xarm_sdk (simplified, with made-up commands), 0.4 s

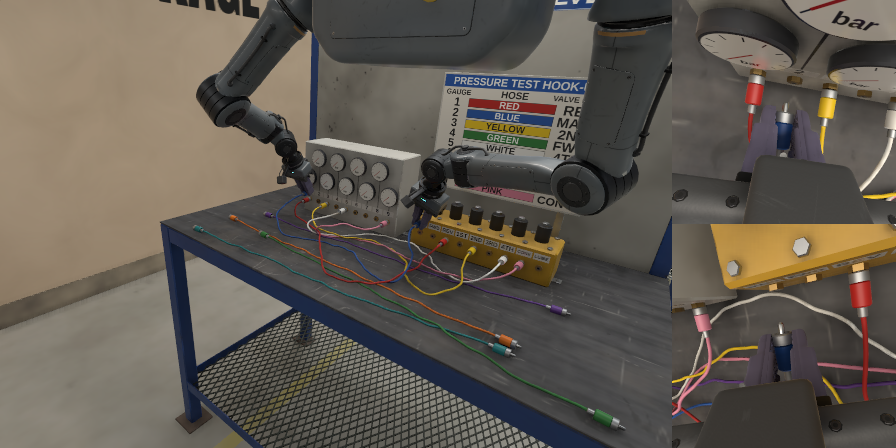R 366 155 106, 33 32 -89, 6 -95 -32, 16. L 343 596 102, 53 4 -85, 8 -100 0, 16. Base. Camera -564 -329 492, 70 61 -37, 67 -74 5
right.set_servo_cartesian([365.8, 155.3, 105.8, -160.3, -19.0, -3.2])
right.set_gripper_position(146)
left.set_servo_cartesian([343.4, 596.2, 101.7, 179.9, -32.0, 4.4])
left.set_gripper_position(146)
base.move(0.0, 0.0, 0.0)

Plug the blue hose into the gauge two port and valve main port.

right.set_servo_cartesian([383.0, 173.8, 58.8, -159.8, -18.9, -3.1])
right.set_gripper_position(0)
left.set_servo_cartesian([356.1, 588.6, 61.5, 179.9, -32.0, 3.9])
left.set_gripper_position(0)
base.move(-0.1, 0.0, 0.0)
